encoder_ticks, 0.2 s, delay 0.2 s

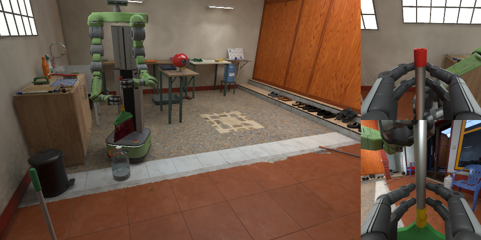R joints -16 24 1 26 131 -82 -19, 499 155 832, 18 98 -1, 98 -18 2, 20, tips 18 -18 146, 18 18 146, -18 17 146, -18 -19 147. L joints 32 -8 29 66 130 -120 36, 500 165 977, 42 -91 0, -91 -42 -1, 13, tips 18 13 146, 18 -16 145, -18 -15 146, -18 14 146. Torso joints 761. Base. Camera 2040 807 1347, -92 -9 -39, -11 99 2
1868,2322,2061,2339,3534,1111,1826,20,18,-18,146,18,18,146,-18,17,146,-18,-19,147,2410,1952,2373,2798,3531,685,2461,13,18,13,146,18,-16,145,-18,-15,146,-18,14,146,761,0,0,2048

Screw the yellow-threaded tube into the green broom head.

1868,2323,2061,2339,3535,1110,1826,31,18,-23,146,18,23,146,-18,23,146,-18,-24,147,2410,1951,2373,2798,3532,685,2462,0,18,-12,132,18,17,126,-18,21,125,-18,-21,125,761,0,0,2048
